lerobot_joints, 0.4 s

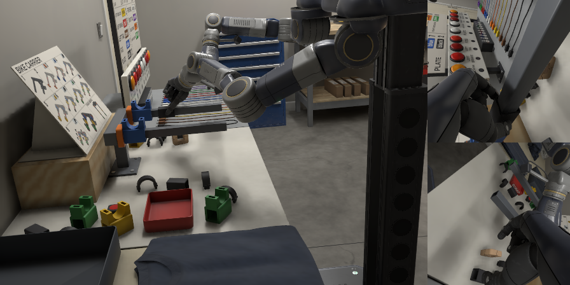R joints 85 83 -80 81 120 -88 -98, 423 -406 199, 25 0 -97, 0 100 0, 39, tips 15 10 124, 15 84 126, 6 44 74, -10 40 66, -22 39 59. L joints -17 67 -63 58 38 -49 -32, 572 -246 156, 64 0 -77, 0 100 0, 17, tips 15 -24 124, 15 -68 125, 7 -45 62, -10 -43 56, -22 -41 51. Torso joints 576. Base. Camera 462 1253 560, -2 -94 -34, -100 5 -8
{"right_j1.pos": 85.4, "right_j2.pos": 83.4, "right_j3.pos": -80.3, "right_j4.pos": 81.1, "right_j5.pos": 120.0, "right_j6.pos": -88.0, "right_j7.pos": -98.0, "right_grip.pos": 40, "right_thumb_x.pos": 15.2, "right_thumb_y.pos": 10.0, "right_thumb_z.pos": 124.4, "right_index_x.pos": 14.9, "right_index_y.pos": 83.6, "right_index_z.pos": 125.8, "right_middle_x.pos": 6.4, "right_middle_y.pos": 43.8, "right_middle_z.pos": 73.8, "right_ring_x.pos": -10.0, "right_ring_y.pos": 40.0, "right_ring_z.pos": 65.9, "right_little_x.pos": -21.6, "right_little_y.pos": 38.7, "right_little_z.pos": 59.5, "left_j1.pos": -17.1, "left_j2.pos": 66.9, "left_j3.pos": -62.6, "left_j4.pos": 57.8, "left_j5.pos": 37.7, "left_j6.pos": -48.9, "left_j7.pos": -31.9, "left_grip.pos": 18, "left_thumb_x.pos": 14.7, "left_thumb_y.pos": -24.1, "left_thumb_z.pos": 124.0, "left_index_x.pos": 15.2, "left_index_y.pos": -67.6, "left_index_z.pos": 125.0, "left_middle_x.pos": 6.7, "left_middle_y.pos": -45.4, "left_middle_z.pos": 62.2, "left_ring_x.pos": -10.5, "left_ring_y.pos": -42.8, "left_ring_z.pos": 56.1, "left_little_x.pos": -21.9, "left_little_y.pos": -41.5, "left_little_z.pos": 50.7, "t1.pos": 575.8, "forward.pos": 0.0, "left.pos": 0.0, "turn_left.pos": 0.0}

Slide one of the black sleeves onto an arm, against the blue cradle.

{"right_j1.pos": 85.4, "right_j2.pos": 83.4, "right_j3.pos": -80.3, "right_j4.pos": 81.1, "right_j5.pos": 120.0, "right_j6.pos": -88.1, "right_j7.pos": -98.0, "right_grip.pos": 41, "right_thumb_x.pos": 15.2, "right_thumb_y.pos": 10.0, "right_thumb_z.pos": 124.4, "right_index_x.pos": 14.8, "right_index_y.pos": 83.8, "right_index_z.pos": 125.8, "right_middle_x.pos": 6.4, "right_middle_y.pos": 43.7, "right_middle_z.pos": 73.2, "right_ring_x.pos": -10.0, "right_ring_y.pos": 40.0, "right_ring_z.pos": 66.1, "right_little_x.pos": -21.4, "right_little_y.pos": 38.7, "right_little_z.pos": 59.5, "left_j1.pos": -18.6, "left_j2.pos": 68.8, "left_j3.pos": -61.0, "left_j4.pos": 50.5, "left_j5.pos": 42.0, "left_j6.pos": -45.5, "left_j7.pos": -38.0, "left_grip.pos": 2, "left_thumb_x.pos": 15.7, "left_thumb_y.pos": -39.1, "left_thumb_z.pos": 120.2, "left_index_x.pos": 17.1, "left_index_y.pos": -53.2, "left_index_z.pos": 121.2, "left_middle_x.pos": 6.7, "left_middle_y.pos": -45.5, "left_middle_z.pos": 62.2, "left_ring_x.pos": -10.7, "left_ring_y.pos": -43.0, "left_ring_z.pos": 56.0, "left_little_x.pos": -21.5, "left_little_y.pos": -41.5, "left_little_z.pos": 50.6, "t1.pos": 575.7, "forward.pos": -0.1, "left.pos": 0.0, "turn_left.pos": 0.0}
